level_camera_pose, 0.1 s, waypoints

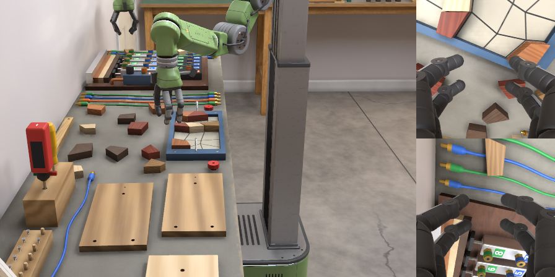R -373 551 2488, 0 100 0, 96 0 27, 38, tips 19 -27 147, 18 27 146, -18 27 146, -18 -27 146. L -116 588 1530, 0 100 -1, 38 -1 -93, 55, tips 19 36 147, 18 -35 147, -18 -35 147, -18 35 146. Base. Camera 679, 0 40 92, 100 0 0
R407638872500600500596500527038t500500500i500500500m500500500r500500500 L471647633500600499538499407055t500500500i500500500m500500500r500500500 B500500500

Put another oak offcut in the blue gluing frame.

R407637871500600500596500527038i500499500 L471647632500600500538500407055 B500461500
